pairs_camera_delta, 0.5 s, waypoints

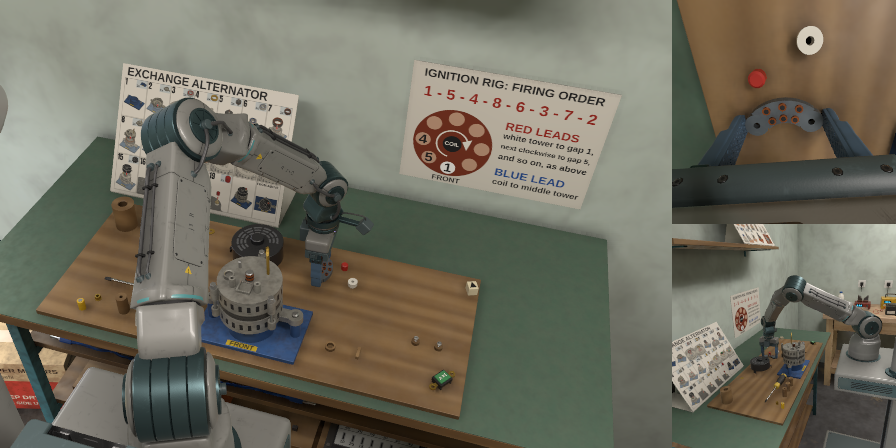R -31 90 1488, -5 74 67, -22 64 -73, 78. Base. Camera 1087, 4 -74 -67

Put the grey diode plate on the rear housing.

position x=-11 y=-28 z=-42 rotation rx=+0.2 ry=-6.4 rz=-5.7 grip=-13 | base forward=+0 left=+0 turn_left=+0.0
